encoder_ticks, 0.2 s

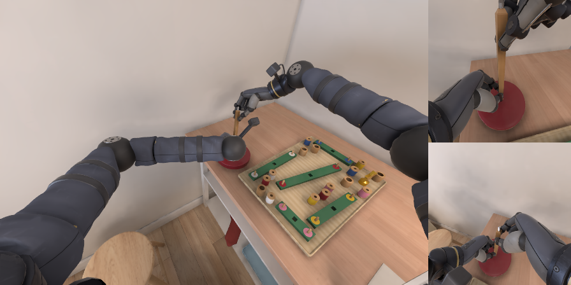R joints 95 12 -90 50 128 -61 -8, 639 54 206, -37 34 -86, 67 75 0, 0, tips 15 46 123, 16 66 125, 6 45 62, -10 43 56, -22 42 51. L joints 71 24 -85 99 23 -89 138, 631 56 66, 45 -35 -82, -62 -78 0, 0, tips 16 -50 118, 15 -70 127, 6 -45 62, -10 -43 55, -22 -42 51. Torso joints 620. Base. Head 14 42. Camera 133 22 538, 72 18 -67, 24 -97 0
3125,2186,1022,2620,3505,1352,1957,0,15,46,123,16,66,125,6,45,62,-10,43,56,-22,42,51,2857,2324,1085,3175,2312,1037,3619,0,16,-50,118,15,-70,127,6,-45,62,-10,-43,55,-22,-42,51,620,0,0,2048,2208,2526

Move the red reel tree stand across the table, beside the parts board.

3121,2181,1022,2609,3503,1349,1953,1,16,56,119,17,54,122,6,45,63,-10,42,56,-22,42,51,2855,2327,1086,3169,2316,1046,3614,0,18,-59,113,17,-56,124,6,-45,62,-10,-42,56,-21,-42,51,620,0,0,2048,2209,2526
